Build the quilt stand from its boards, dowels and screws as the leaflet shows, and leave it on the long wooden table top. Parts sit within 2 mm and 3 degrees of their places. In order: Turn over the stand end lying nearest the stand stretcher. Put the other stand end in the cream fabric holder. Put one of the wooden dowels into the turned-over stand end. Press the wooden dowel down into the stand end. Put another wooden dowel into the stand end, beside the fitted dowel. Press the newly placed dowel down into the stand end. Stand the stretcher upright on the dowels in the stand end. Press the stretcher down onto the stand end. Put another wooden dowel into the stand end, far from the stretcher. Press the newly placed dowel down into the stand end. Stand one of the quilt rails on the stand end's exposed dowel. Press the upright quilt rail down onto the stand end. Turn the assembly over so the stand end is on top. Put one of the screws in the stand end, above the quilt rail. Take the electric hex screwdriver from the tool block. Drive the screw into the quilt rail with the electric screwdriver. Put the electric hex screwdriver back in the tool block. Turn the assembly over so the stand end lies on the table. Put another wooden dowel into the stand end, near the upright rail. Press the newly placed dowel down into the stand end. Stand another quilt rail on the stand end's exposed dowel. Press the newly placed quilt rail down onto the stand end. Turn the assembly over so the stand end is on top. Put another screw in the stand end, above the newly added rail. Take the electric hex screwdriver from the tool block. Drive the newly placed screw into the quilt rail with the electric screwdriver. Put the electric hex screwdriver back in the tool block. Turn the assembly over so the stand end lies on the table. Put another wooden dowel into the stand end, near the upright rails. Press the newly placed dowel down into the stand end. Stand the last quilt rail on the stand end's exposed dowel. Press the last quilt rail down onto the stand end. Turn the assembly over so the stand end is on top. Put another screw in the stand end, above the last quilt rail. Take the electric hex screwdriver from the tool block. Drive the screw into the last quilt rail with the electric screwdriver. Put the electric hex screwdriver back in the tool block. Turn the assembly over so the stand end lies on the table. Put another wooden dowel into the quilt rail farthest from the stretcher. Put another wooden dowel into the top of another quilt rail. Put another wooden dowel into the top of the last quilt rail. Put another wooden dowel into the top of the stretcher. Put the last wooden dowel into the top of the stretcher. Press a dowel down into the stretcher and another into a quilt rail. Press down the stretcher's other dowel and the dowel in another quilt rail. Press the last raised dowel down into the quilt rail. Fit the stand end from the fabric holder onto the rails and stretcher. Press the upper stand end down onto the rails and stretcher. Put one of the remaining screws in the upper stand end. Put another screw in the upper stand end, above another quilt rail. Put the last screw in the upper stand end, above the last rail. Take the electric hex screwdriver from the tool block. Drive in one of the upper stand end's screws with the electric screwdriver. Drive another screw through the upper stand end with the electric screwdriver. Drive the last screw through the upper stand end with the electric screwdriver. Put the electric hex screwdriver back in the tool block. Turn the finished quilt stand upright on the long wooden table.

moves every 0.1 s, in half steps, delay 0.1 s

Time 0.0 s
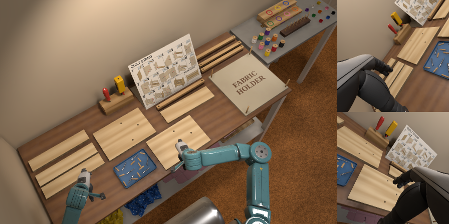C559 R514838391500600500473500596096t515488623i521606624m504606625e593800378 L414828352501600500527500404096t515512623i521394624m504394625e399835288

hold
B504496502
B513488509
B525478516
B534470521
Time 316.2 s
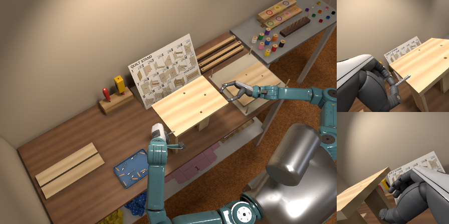C559 R569816464415522453450487585038t515520624i521573625m504573625e693813455 L501779395531591528532517407000t518462606i519447608m507455563e494787302

L544436526506524521500
L550474544499516540500
L555498559494510552500
L557508563493508558500
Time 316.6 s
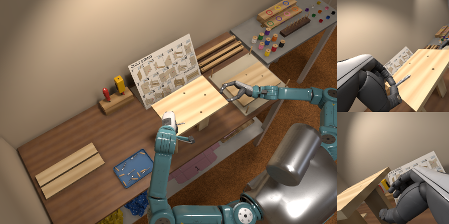C559 R569816464415522453450487586038t515520624i521573625m504573625e693813455 L510774402512596525517523404000t518462606i519447608m507455563e494780314

L557508563493506558500e514458569
L557508563495506558500e520456570
L557510563495508558500e528454575
L557510563493508558500
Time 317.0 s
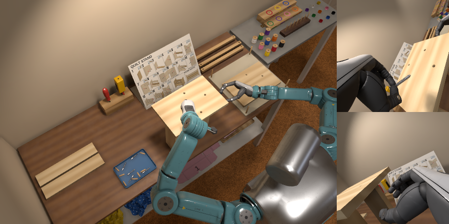C559 R569816464415522453450487586038t515520624i521573625m504573625e693813455 L520776416472594521502522403000t518462606i519447608m507455563e499771329

L557512561493508558500
L557512561493508558500
L555514561495508558500
L553514561495508560500
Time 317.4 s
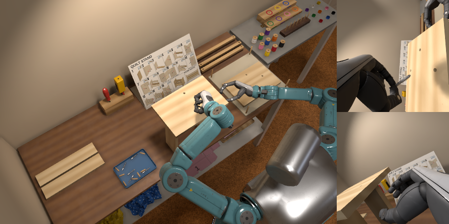C559 R569816464415522453450487585038t515520624i521573625m504573625e693813455 L530778428437575519489515402000t518462606i519447608m507455563e508763346

L553514561493508558500
L553514561493508558500
L553516561493508558500
L553516561493508558500e584468553
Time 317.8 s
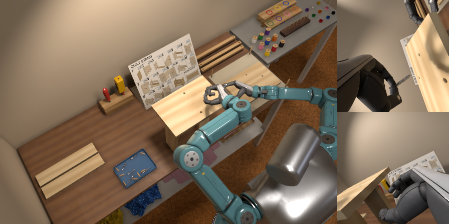C559 R569816464415522453450487586038t515520624i521573625m504573625e693813455 L541780441412544520479503402000t518462606i519447608m507455563e523758361

L533524563496508548500t502490495e572480544
L502534568497506532500
L481548561499504516500e522520530
L474554544499502506500e512514519
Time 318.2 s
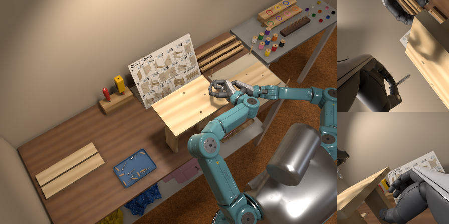C559 R569816464415522453450487586038t515520624i521573625m504573625e693813455 L543786455405520522476495403000t518462606i519447608m507455563e534757370

L482546523e505512512
L493536507
L498524502
hold
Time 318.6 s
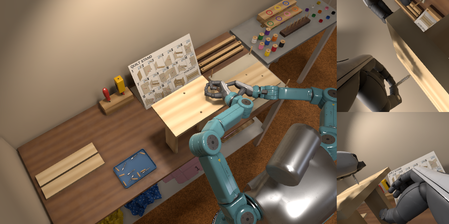C559 R569816464415522453450487586038t515520624i521573625m504573625e693813455 L541793458405520523476495403000t518462606i519447608m507455563e535760372

hold
hold
L500502498506500499500
R500500500 L502506498512500499500
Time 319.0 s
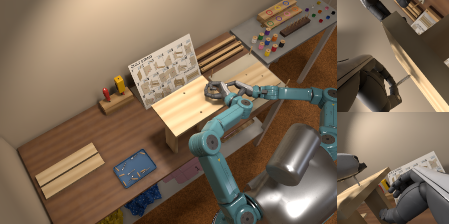C559 R569816464415522453450487585038t515520624i521573625m504573625e693813455 L541794458405520523476496403000t518462606i519447608m507455563e534760372

L502506498510500499500
hold
L500508500
L500514500
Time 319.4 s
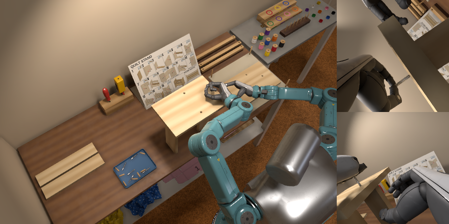C559 R569816464415522453450487585038t515520624i521573625m504573625e693813455 L541795458405519524476501403000t518462606i519447608m507455563e534761372

L500514500
L500510500
hold
hold
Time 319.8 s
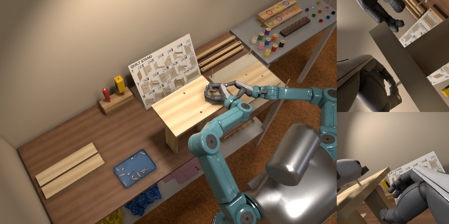C559 R569816464415522453450487585038t515520624i521573625m504573625e693813455 L541797458405519524476501403000t518462606i519447608m507455563e534762373

hold
L500506500
L500510500
L500512500
L500512500
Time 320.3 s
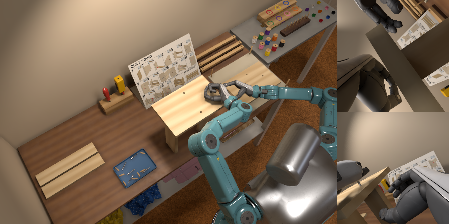C559 R569816464415522453450487585038t515520624i521573625m504573625e693813455 L541798458405519524476501403000t518462606i519447608m507455563e534762373

hold
hold
L500504500500500500500t501493497i502509494
Lt501497499i501503498
